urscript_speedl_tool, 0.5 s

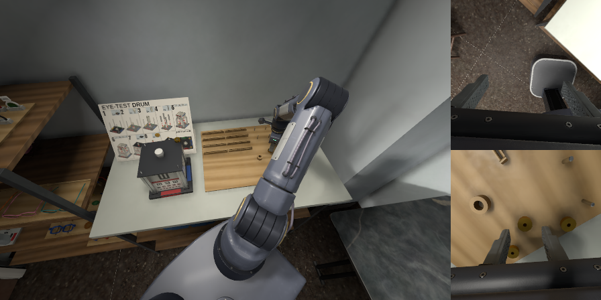R 252 704 578, 0 100 0, 38 0 93, 46. L -549 428 37, 0 100 0, 74 0 67, 110. Base. Head -42 52. Camera 1602, 0 79 61, 100 0 0

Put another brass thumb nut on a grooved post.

speedl(in_tool([0.005, -0.003, 0.028, 0.00, 0.00, 0.00]), a=5) # right
rq_move(147) # right
speedl(in_tool([0.000, -0.001, 0.000, 0.00, 0.00, 0.00]), a=5) # left
rq_move(0) # left
set_base([0.000, 0.000, 0.000])
set_head([0.00, 0.00])
